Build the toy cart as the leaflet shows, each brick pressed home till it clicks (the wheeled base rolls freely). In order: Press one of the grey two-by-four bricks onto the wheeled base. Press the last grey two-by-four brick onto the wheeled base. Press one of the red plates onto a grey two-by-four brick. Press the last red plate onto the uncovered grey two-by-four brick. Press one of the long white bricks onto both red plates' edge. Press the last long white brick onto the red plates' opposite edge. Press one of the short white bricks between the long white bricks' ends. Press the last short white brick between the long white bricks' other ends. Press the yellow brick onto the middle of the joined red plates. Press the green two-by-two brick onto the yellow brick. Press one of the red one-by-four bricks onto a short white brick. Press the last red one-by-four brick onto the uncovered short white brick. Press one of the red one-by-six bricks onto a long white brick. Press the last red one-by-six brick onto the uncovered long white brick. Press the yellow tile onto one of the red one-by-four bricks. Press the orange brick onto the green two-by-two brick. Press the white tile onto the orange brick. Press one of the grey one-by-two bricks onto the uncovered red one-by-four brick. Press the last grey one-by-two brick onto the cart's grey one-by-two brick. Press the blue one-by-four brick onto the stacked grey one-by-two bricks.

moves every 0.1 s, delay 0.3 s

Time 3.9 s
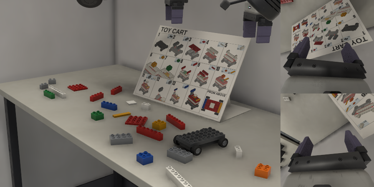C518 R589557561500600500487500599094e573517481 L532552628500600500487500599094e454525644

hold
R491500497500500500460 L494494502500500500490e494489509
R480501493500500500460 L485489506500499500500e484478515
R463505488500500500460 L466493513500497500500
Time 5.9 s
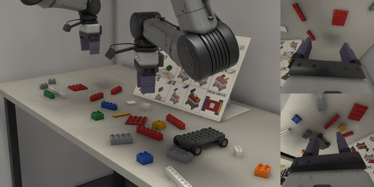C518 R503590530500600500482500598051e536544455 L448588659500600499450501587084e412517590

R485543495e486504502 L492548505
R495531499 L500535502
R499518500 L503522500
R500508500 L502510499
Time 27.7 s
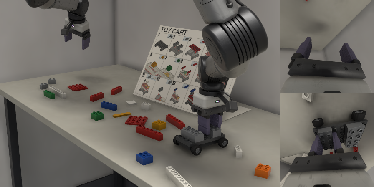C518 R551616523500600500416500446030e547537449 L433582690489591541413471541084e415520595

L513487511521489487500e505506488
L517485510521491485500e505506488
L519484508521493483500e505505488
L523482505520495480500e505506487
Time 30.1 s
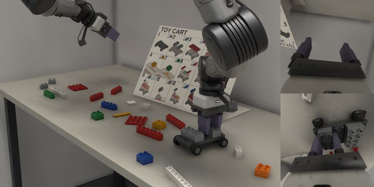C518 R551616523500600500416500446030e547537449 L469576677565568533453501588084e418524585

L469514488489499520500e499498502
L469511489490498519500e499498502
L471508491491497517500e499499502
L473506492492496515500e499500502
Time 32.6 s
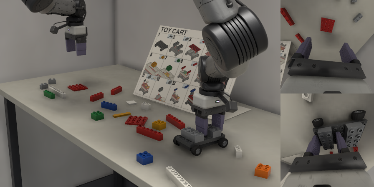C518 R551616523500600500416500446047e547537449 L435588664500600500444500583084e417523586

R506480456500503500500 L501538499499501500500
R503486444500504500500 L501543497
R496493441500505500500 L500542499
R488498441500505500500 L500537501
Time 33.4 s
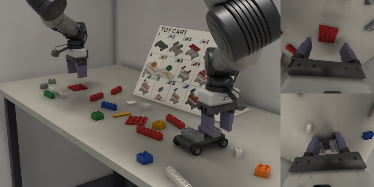C518 R549606491500600500412500453047e541523415 L436615664500600499444501583084e427532592

R460513460500504500500e474487476
R464517470500503500500 L499500500
R473519480
R486516491
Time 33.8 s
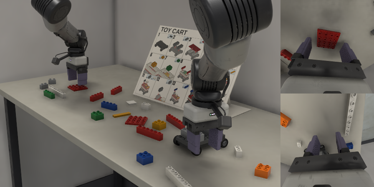C518 R535609470500600500408500460047e530516402 L436619664500600500444500583084e428533593

R495513498
hold
R500502500
hold
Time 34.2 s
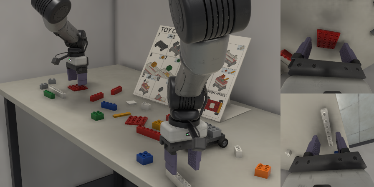C518 R525616463500600500408500462047e525517400 L435619664500600500444500583084e428533593

hold
L500505500
L500511499501499500500
L501512499
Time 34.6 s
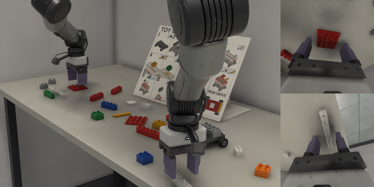C518 R525618463500600500408500462047e525517401 L435619664500600500444500583084e428533593

L501510500500500500500
L500508501
R500500501 L499506500
hold
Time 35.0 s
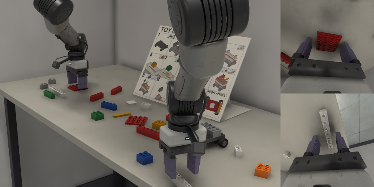C518 R525618462500600500408500462047e525517401 L436623663500600500444500583084e430534594

L500501500
hold
hold
L500493500
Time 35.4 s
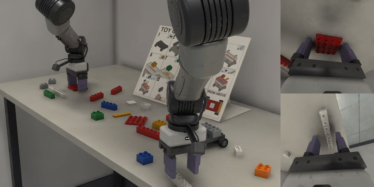C518 R525618463500600500408500462047e525518401 L435625664500600500444500583084e431535595

L500483500
L499469502
L499458506
L498452510
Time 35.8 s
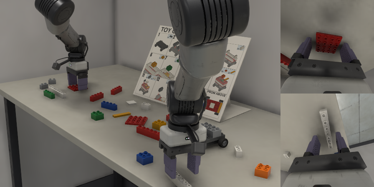C518 R525618463500600500408500462047e525518401 L436623664500600500444500583084e431534595

L498450514
L498451517
L498453520
L498459521
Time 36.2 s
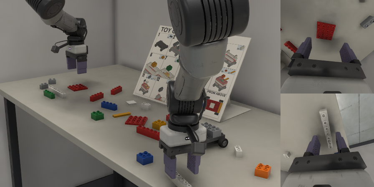C518 R525618463500600500408500462047e525518401 L435605667500600500444500583084e423529592

L497468519
L498480515
L499490510
L500497505
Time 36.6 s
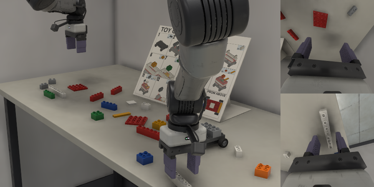C518 R525618463500600500408500462047e525518401 L434584676500600500444500583084e416521598

hold
L500500500
hold
hold
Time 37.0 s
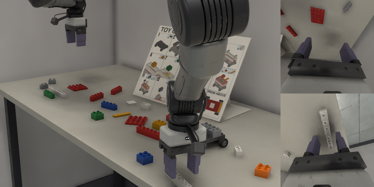C518 R525618463500600500408500462047e525518401 L434582679500600500444500583084e416520600

L502500500500501500500
L507500501500503499500
L514501502500505497500
L522501502500508495500e501500507
L529501502499512494500e500497510
L535501501499515493500e499496513
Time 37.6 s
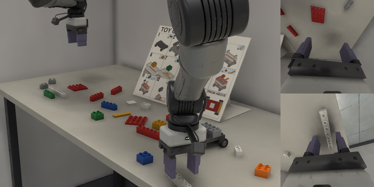C518 R525618463500600500408500462047e525518401 L437582679502600500447501585084e416521601

L542501499499516491500e500495515
L548501494498518489500e500494517
L552500489497521488500e501493519
L555501483496523487500e501492521
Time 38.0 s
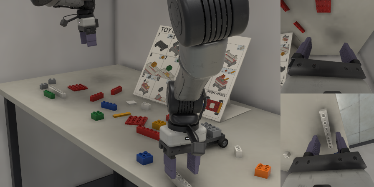C518 R525618463500600500408500462047e525518401 L449582680511599498463506593084e416520605

L557500476495524486500e502491524
L557499469494525485500e502490525
L555498460492525483500e503489526
L552498452490525482500e505489526
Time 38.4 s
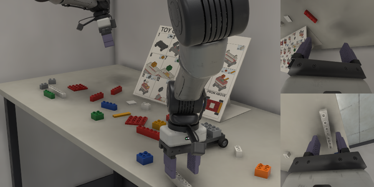C518 R525618463500600500408500462047e525518401 L475583672528595485502516599084e417516616

L549497446490524481500e507490526
L547495441490522479500e508491524
L545493438491519476500e509493522
L544491437493514473500e510497518
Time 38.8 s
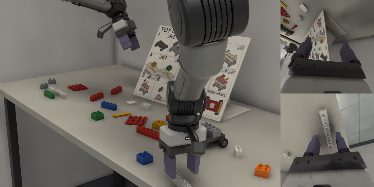C518 R525617463500600500408500462047e525518401 L496582655539584463538522590084e418512624

L544490439495508472500e511501514
L542490446499503472500e512504510
L539491456503498474500e512507507
L535493463506494478500e511509504
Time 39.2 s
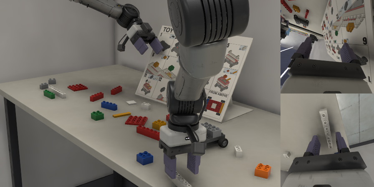C518 R525618463500600500408500462047e525518401 L518579626557558442566509574084e423510635

L531495469508491483500e511510502
L525498473510490488500e511510501
L520503476513490492500e511510500
L514507478515490497500e511511500
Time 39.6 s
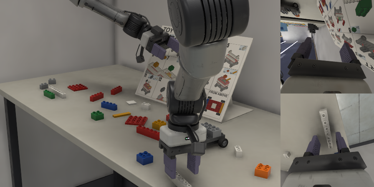C518 R525617463500600500408500462047e525518401 L533576609577540451560482578084e429513637

L508509479515492502500e511511499
L503512481516494505500
L498514481518497509500e512510499
L494514480518499511500e512510499
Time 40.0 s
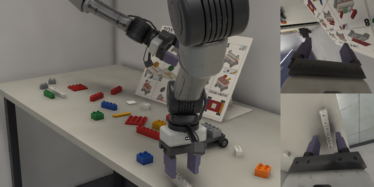C518 R525618463500600500408500462047e525518401 L539578600585542469548464580084e432517637

L488515479518502514500e512511498
L484515479517505516500e512510498
L481514479516508518500e512510498
L478512478515511518500e512509498
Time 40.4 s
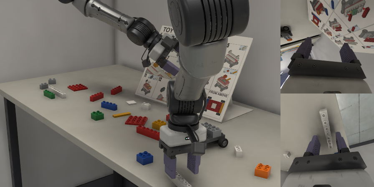C518 R525618463500600500408500462047e525518401 L538584591579560485551451571084e437521636

L475510478514514518500e511509498
L473507480512515518500e510508498
L472505481511516518500e510508498
L471503483510517518500e510507498
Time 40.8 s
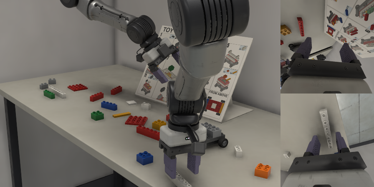C518 R525617463500600500408500462047e525518401 L529589581559581493572452550084e442526635

L472501485508518517500e509506498
L473499487507518515500
L475498489506517514500
L477497491505516513500
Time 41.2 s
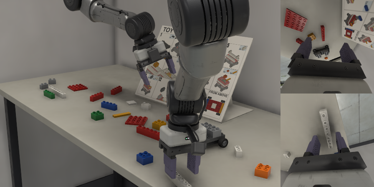C518 R525617463500600500408500462047e525518401 L516591574534594495592468523084e446529634

L480496492504514511500
L482496494503512510500
L485496496502510508500e502502498
L489497497501509506500e501502498
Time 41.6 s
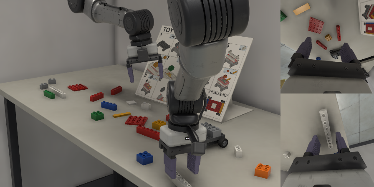C518 R525618463500600500408500462047e525518401 L506590569513599498599487496084e450531634

L491498498501506505500
L495499499501504503500
hold
hold
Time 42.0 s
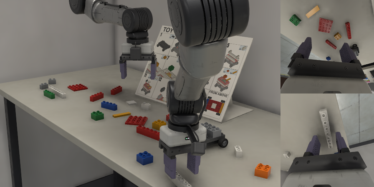C518 R525618463500600500408500462047e525518401 L499588567501600500598499480084e452532633

L500509500
L500520500
L500538500
L500551500
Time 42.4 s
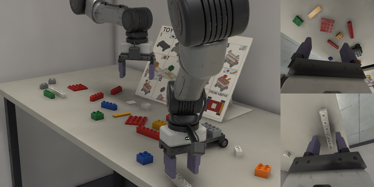C518 R525618463500600500408500462047e525518401 L499588567500600500598500479084e452533633

L500552500
L500545500
L500532500
L500519500
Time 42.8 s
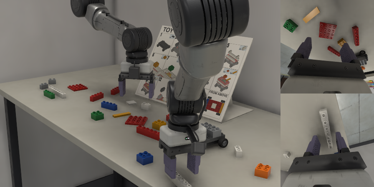C518 R525618463500600500408500462047e525518401 L499609567500600500598500479084e454536629

L500508500
hold
hold
L499506500
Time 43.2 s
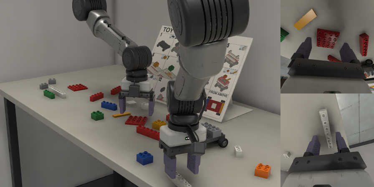C518 R525618463500600500408500462047e525518401 L499619567500600500598500479084e455538627

L499511500
L500512499
L500511500
L500509500500499500500
